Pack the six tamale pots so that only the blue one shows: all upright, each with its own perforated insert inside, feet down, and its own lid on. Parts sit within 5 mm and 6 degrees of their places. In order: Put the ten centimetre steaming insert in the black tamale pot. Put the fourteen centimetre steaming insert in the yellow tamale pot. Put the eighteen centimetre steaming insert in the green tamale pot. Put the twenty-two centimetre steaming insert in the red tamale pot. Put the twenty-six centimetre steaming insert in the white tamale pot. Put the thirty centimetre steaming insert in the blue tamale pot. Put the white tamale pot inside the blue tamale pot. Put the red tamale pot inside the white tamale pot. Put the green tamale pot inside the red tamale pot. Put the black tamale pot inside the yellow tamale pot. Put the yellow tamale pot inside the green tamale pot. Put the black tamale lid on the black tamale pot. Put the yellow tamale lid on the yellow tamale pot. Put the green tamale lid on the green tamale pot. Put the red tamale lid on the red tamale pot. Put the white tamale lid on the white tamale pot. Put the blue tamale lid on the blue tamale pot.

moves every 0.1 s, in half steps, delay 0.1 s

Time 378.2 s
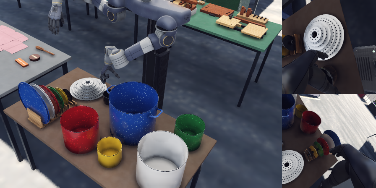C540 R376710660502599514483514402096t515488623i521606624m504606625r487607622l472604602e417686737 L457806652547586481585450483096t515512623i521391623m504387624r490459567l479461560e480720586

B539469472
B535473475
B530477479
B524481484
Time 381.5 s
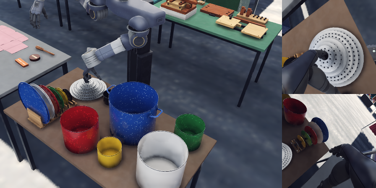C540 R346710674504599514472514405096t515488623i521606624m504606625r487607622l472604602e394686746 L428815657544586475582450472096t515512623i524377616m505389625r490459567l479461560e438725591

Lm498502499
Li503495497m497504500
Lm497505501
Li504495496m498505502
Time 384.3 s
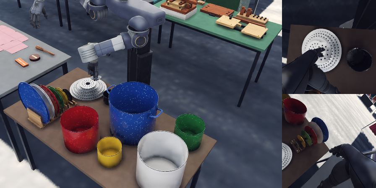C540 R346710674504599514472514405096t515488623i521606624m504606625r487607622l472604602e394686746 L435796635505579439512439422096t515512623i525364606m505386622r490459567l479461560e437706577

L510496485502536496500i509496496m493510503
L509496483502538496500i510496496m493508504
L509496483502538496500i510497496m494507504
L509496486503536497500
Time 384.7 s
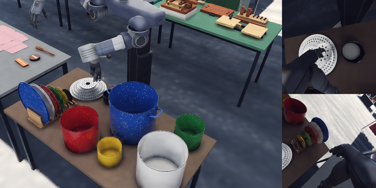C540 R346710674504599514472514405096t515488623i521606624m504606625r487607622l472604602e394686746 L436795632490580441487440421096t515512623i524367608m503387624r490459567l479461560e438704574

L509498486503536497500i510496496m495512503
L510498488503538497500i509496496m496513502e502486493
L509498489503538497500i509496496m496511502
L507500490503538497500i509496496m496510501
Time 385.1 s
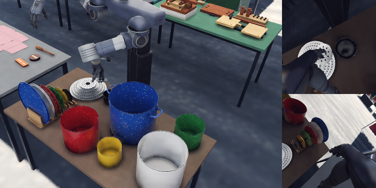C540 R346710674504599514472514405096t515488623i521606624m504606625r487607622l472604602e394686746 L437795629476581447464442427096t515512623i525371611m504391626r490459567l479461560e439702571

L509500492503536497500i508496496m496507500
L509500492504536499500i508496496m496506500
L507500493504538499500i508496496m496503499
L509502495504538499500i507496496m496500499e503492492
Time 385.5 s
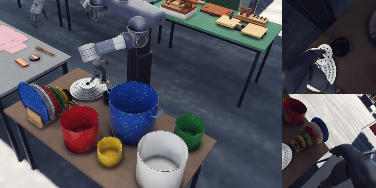C540 R346710674504599514472514405096t515488623i521606624m504606625r487607622l472604602e394686746 L438795628463583458444445438096t515512623i526372613m504393625r490459567l479461560e440701569

L509502497507536499500i505496496m496498500e502486496
L509502497507536499500i503495496m497498501e503490494
L509502497506538500500i501495496m497500502
L509502497506538500500i500495496m498502502
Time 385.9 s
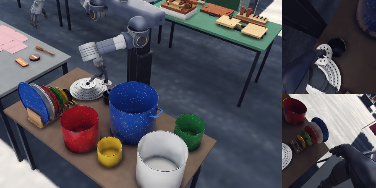C540 R346710674504599514472514405096t515488623i521606624m504606625r487607622l472604602e394686746 L439796628454585474428448454096t515512623i526372612m503388624r490459567l479461560e440698567

L509504497506536500500i499495496m499505503
L508504500506536500500m500507502
L510504502507538502500i501495496m501508501
L511506503507538502500i504496496m501504499e502494496
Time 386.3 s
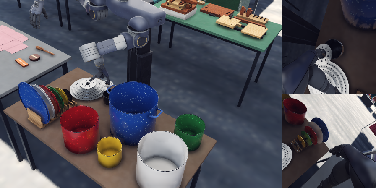C540 R346710674504599514472514405096t515488623i521606624m504606625r487607622l472604602e394686746 L440797629449586492418449474096t515512623i522369610m504390626r490459567l479461560e441698566

L510506505507536502500i506496496m500501498e500492497
L510506505507536502500i508496496m498499498e502496496
L511508503508536503500i508496496m496498498e504500493
L513512505508536503500i506496496m495498499e501502499
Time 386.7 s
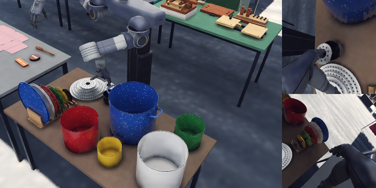C540 R346710674504599514472514405096t515488623i521606624m504606625r487607622l472604602e394686746 L441798630448585511415448495096t515512623i526369610m505390624r490459567l479461560e442697565

L511514506508536503500i503496496m494500501
L511518506508536503500i501495496m494505504
L510522505506532503500i499495496e509528492
L508528503504522502500i500495496m496507504e515542486
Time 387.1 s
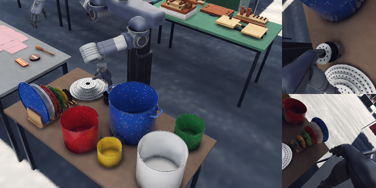C540 R346710674504599514472514405096t515488623i521606624m504606625r487607622l472604602e394686746 L443802632452582530417446515096t515512623i524369610m503387625r490459567l479461560e442698564

L506528503504512502500i502496496m498509503
L503516500i506496496m500511502
Li509496496m501506500
Li510496496m502501498
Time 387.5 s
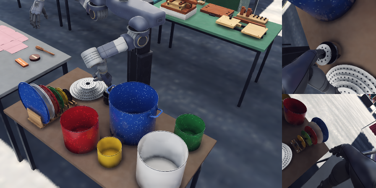C540 R346710674504599514472514405096t515488623i521606624m504606625r487607622l472604602e394686746 L444806633454581536419445520096t515512623i522370611m503393627r490459567l479461560e444704563

Li510496496m501497497
Li508496496m499496497
Li504496496m496497498
Li499495496m493499500
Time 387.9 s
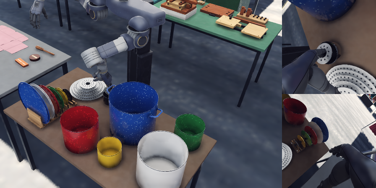C540 R346710674504599514472514405096t515488623i521606624m504606625r487607622l472604602e394686746 L444806633454581536419445520096t515512623i529370611m507388623r490459567l479461560e444704563

Li495495496m492503503
Li493495495m492506504
Li495495495m494506504
Li500495496m498509504
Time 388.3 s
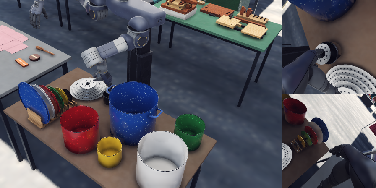C540 R346710674504599514472514405096t515488623i521606624m504606625r487607622l472604602e394686746 L444806633454581536419445520096t515512623i520368609m500388625r490459567l479461560e444704563

Li508496496m503510502
Li510496496m507507501
Li510496496m508503499
Li510492493m505499498
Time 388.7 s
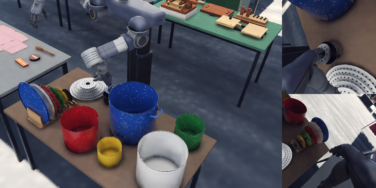C540 R346710674504599514472514405096t515488623i521606624m504606625r487607622l472604602e394686746 L444806633453581536419445520096t515512623i522368608m507392626r490459567l479461560e444704563

Li511491491m500497497
Li509491490m492498497
Li506491490m492502500
Li501493492m492509503
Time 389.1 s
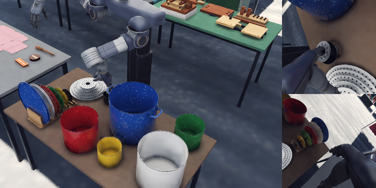C540 R346710674504599514472514405096t515488623i521606624m504606625r487607622l472604602e394686746 L444806633454581536419445520096t515512623i529362603m509384621r490459567l479461560e444704563

Li499495495m492508504
Li499497497m492507504
Li502498498m492506504
Li506500500m492507504
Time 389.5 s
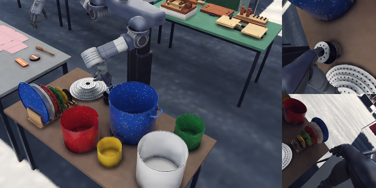C540 R346710674504599514472514405096t515488623i521606624m504606625r487607622l472604602e394686746 L444806633453581536419445520096t515512623i522361603m504384623r490459567l479461560e444704563

Li510500500m494510504
Li510498498m496514503
Lm497514503
Li510496496m498513502
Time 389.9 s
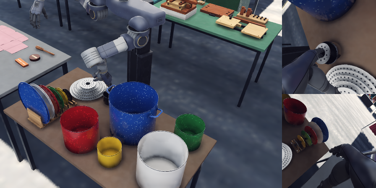C540 R346710674504599514472514405096t515488623i521606624m504606625r487607622l472604602e394686746 L444806633453581536419445520096t515512623i522367608m503388625r490459567l479461560e444704563

Li510496496m499512502
Li510496496m499509501
Li510497496m498507500
Li510496495m496504500
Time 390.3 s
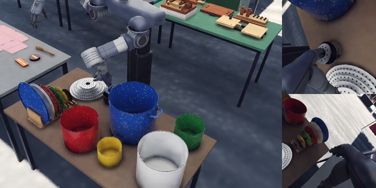C540 R346710674504599514472514405096t515488623i521606624m504606625r487607622l472604602e394686746 L444806633454581536419445520096t515512623i525369610m506393626r490459567l479461560e444704563

Li509493493m493501499
Li508490491m493500500
Li506490491m492500501
Li505490491m492503503
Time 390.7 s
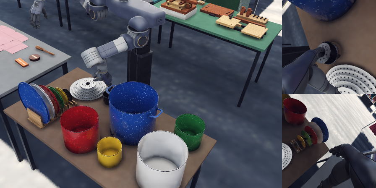C540 R346710674504599514472514405096t515488623i521606624m504606625r487607622l472604602e394686746 L444806633454581536419445520096t515512623i526367608m505388623r490459567l479461560e444704563

Li505490490m492506504
Li507491490m493510504
Li509494493m494515503
Li510497496
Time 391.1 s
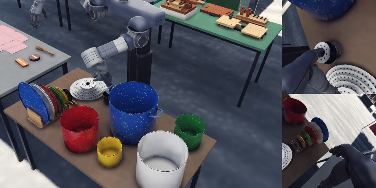C540 R346710674504599514472514405096t515488623i521606624m504606625r487607622l472604602e394686746 L444806633453581536419445520096t515512623i523363604m504384624r490459567l479461560e444704563

Lm494513503
Li510496496
Li510496496
Li510496496
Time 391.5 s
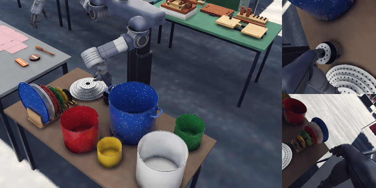C540 R346710674504599514472514405096t515488623i521606624m504606625r487607622l472604602e394686746 L444806633453581536419445520096t515512623i523367608m503389626r490459567l479461560e444704563

Li510496496
Li510496496
L503510500i505498498m497505501e504514499
L500532497i505498498e514538492
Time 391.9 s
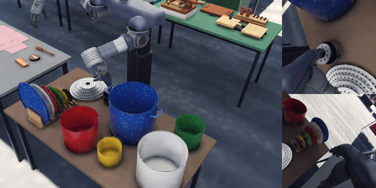C540 R346710674504599514472514405096t515488623i521606624m504606625r487607622l472604602e394686746 L444806633453581536419445520096t515512623i524369610m503390626r490459567l479461560e444704563

L500550497i505498498e517552495
L501558499i505498498e514554503
L501556499i505497497e521558502
L501550499i505495496m497503501e523552501
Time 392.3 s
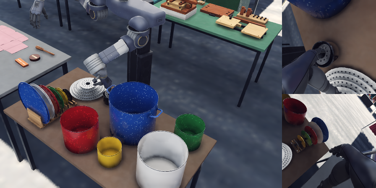C540 R346710674504599514472514405096t515488623i521606624m504606625r487607622l472604602e394686746 L443818633453581536419445520096t515512623i524371611m503391626r490459567l479461560e447714562

L503534500e514532503
Li505495496
L503502500i506495495
hold
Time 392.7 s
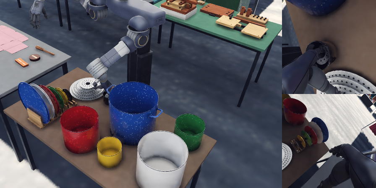C540 R346710674504599514472514405096t515488623i521606624m504606625r487607622l472604602e394686746 L443824633453581536419445520096t515512623i523370610m504390626r490459567l479461560e450722562

Lm498503501
hold
Li506495496
Li506495496
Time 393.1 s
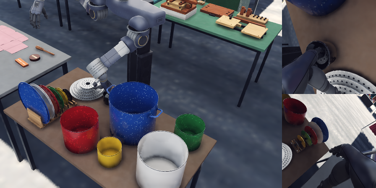C540 R346710674504599514472514405096t515488623i521606624m504606625r487607622l472604602e394686746 L443824633453581536419445520096t515512623i524369609m505388626r490459567l479461560e450722562

L503504497i507491492
L504516493i509490491
L507518493i510491490
Li511491490
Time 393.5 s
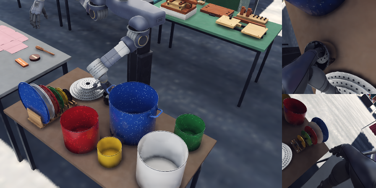C540 R346710674504599514472514405096t515488623i521606624m504606625r487607622l472604602e394686746 L444826632454581535419445520096t515512623i524365606m506386625r490459567l479461560e451723562

Li510495494
Li510497496
hold
hold
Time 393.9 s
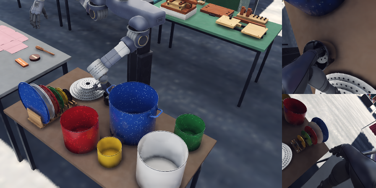C540 R346710674504599514472514405096t515488623i521606624m504606625r487607622l472604602e394686746 L444826632453581535419445520096t515512623i526365607m506386625r490459567l479461560e451723562

Li507496496
Li505496496
Li498511508m494501501
Li496511508m494496500
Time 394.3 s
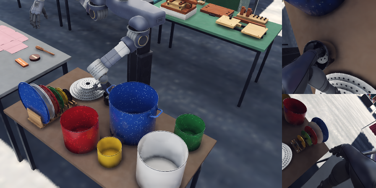C540 R346710674504599514472514405096t515488623i521606624m504606625r487607622l472604602e394686746 L444826632453581536419445520096t515512623i526367608m506386625r490459567l479461560e451723562

Li495510507m496493498
Li496506504m502489496
Lm505493497
Lm504500499
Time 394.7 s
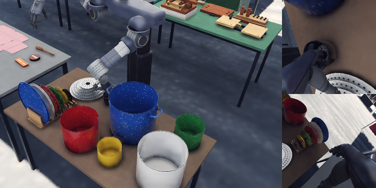C540 R346710674504599514472514405096t515488623i521606624m504606625r487607622l472604602e394686746 L444826632453581536419445520096t515512623i520379617m503377623r490459567l479461560e451723562

Lm501504501
hold
hold
Lm499500500
Lm499500500
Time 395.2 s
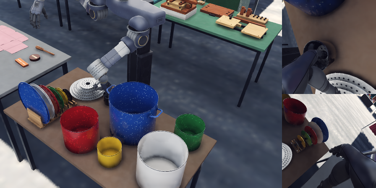C540 R346710674504599514472514405096t515488623i521606624m504606625r487607622l472604602e394686746 L444826632454581536419445520096t515512623i520381618m504380623r490459567l479461560e451723562

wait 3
L501500499
hold
L501500499
L501500499
hold
hold
L503500494e506504495
L503500492e513508488
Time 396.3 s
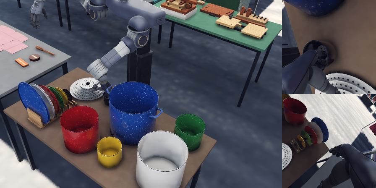C540 R346710674504599514472514405096t515488623i521606624m504606625r487607622l472604602e394686746 L444826632454581536419445520096t515512623i520381618m504380623r490459567l479461560e451723562

L503498489e518508484
L503498489e519508485
L509500495e513506491
L513500499
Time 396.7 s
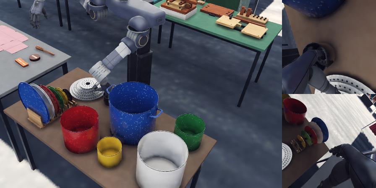C540 R346710674504599514472514405096t515488623i521606624m504606625r487607622l472604602e394686746 L444826629454581536419445520096t515512623i520381618m504380623r490459567l479461560e455725559

L516500499
L516500499
L511500500
hold
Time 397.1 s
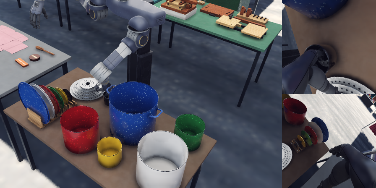C540 R346710674504599514472514405096t515488623i521606624m504606625r487607622l472604602e394686746 L447826629453581536419445520096t515512623i520381618m504380623r490459567l479461560e456725558

hold
hold
L494496503
L490490504
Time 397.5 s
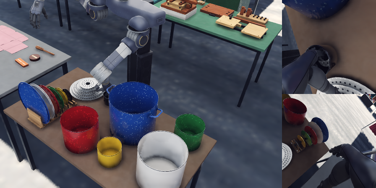C540 R346710674504599514472514405096t515488623i521606624m504606625r487607622l472604602e394686746 L447826629454581536419445520096t515512623i520381618m504380623r490459567l479461560e456726558

L491482503
L497474500
L501464499
L501454501
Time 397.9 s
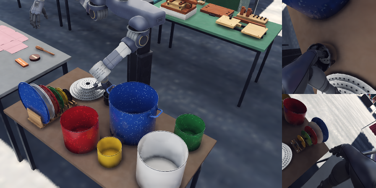C540 R346710674504599514472514405096t515488623i521606624m504606625r487607622l472604602e394686746 L445822630454581536419445520096t515512623i520381618m504380623r490459567l479461560e455723558

L494440505
L484430515497500500500
L468434530
L449444545496502498500
